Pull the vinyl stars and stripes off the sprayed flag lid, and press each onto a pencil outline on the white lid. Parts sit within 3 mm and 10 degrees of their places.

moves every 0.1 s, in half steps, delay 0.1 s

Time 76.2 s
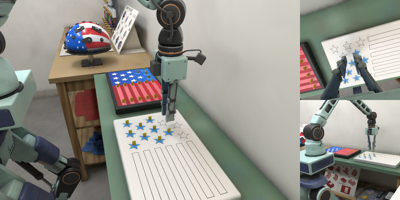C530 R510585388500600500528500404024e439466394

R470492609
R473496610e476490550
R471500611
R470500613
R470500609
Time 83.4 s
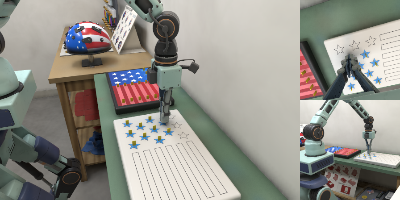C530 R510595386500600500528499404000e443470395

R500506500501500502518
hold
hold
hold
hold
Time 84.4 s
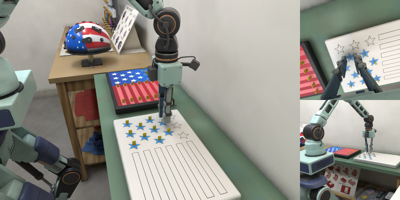C530 R510589388500600500528500404024e440468396

R491462564
R487476588
R485486604e480492549
R485494608
R487498607
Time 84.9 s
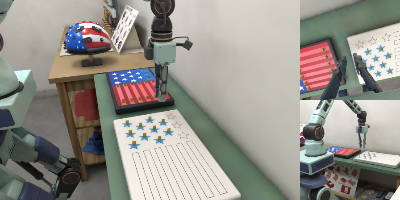C530 R507584413500600500528500404024e435465406

R486500606
R484500606
R485500608
R485500608
R487500607
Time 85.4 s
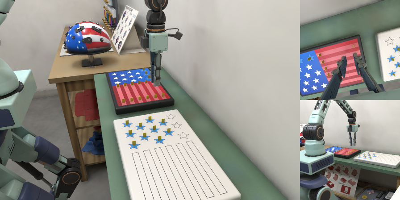C530 R503584440500600499528500404024e432467418

R486502606
R485506608
R485514602
R486520593
R489524575
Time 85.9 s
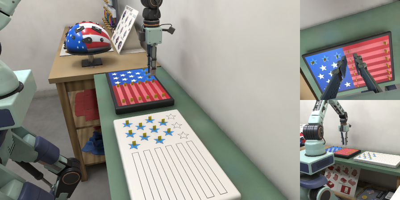C530 R500586467499600499528499404024e433474431

R493526555
R496520533
R500508513
R501500502
hold
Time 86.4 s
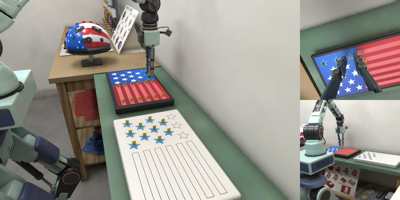C530 R499590475500600500528500404024e433478435

hold
R500514500
R499528498
R499528498
R500514500
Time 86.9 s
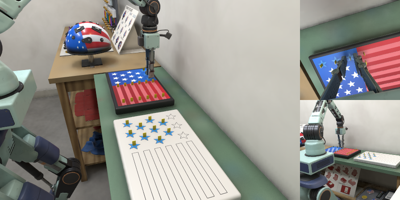C530 R499595475500600500528500404024e435480436

R500504500
hold
R500500500500500500476
hold
hold
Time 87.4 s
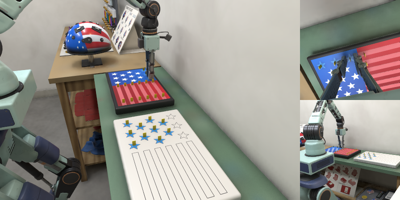C530 R499595475500600500528500404012e435480436

hold
hold
hold
hold
hold
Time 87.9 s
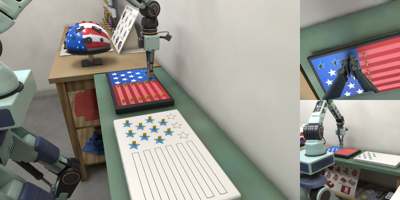C530 R499595475500600500528500404000e435480436

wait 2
R500478500
R502456493
R507448470
R515456443
R523470417
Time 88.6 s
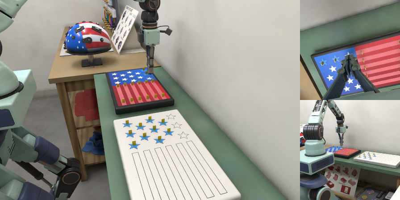C530 R500585469500600500528500404000e433474431

R526482399
R528492392
R529496389
R527498390e508490461
R528500392
